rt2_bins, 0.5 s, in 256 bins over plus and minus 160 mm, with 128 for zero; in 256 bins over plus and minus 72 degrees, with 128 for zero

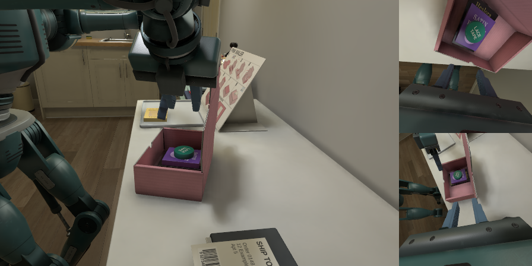R 579 -224 1056, -3 64 -77, 100 0 -3, 30. L 468 22 946, -19 -25 -95, 28 -94 19, 53. Base. Camera 667 -641 1179, -13 91 -39, 99 16 3

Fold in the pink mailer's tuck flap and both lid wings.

0 129 128 128 128 128 128 184 141 198 177 96 174 164 152 128 128 128
